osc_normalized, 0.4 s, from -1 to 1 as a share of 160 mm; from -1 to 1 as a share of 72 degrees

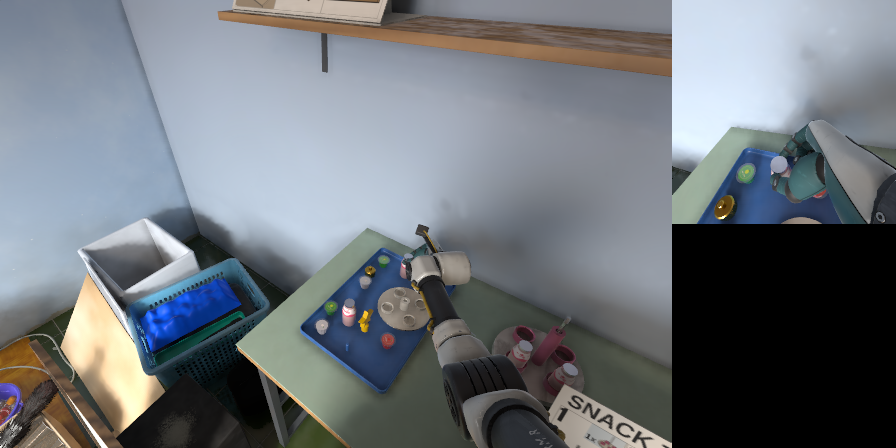R 686 -400 82, 54 39 -74, 58 -81 0, 13, tips 15 26 124, 16 64 125, 6 44 71, -10 40 63, -21 39 57. Base. Head -14 37. Camera 85 -25 739, 76 -19 -62, -24 -97 0

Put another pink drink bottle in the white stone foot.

[-0.014, -0.108, 0.437, -0.003, 0.003, 0.152, 1.00, 0.000, 0.000, 0.000, 0.000, 0.000, 0.000, 0.001, 0.001, -0.017, 0.001, -0.001, -0.021, -0.003, 0.000, -0.010, 0.000, 0.000, 0.000, 0.000, 0.000]
